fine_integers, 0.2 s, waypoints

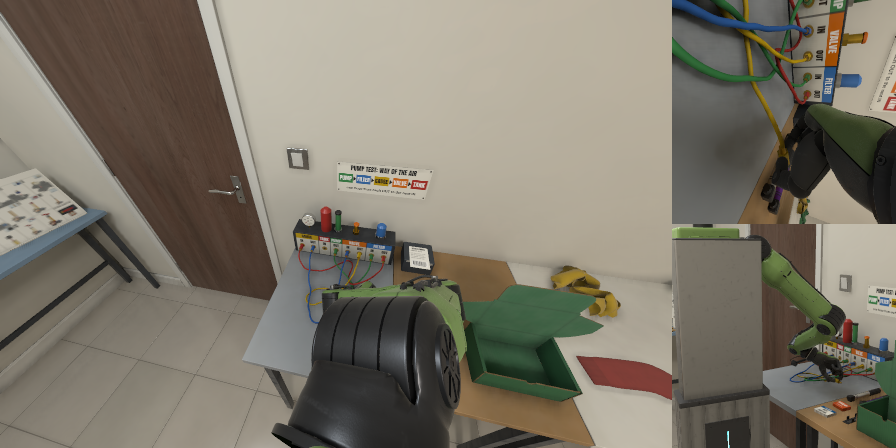R 93 -527 46, -77 -13 -63, 19 -98 -4, 3, tips 19 33 107, 18 58 107, 7 44 64, -10 42 57. Base. Head -69 40. Camera 80 -79 773, 28 -71 -64, -93 -36 0
9325,-52654,4563,27756,2940,-13315,272,1879,3284,10712,1837,5750,10748,664,4362,6433,-1016,4176,5677,0,0,0,-11987,6997

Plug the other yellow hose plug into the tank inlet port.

13980,-54697,6419,26717,7022,-12561,0,1857,4310,10083,1995,4974,10306,663,4461,6282,-1012,4160,5711,-5,0,-3,-11984,6997
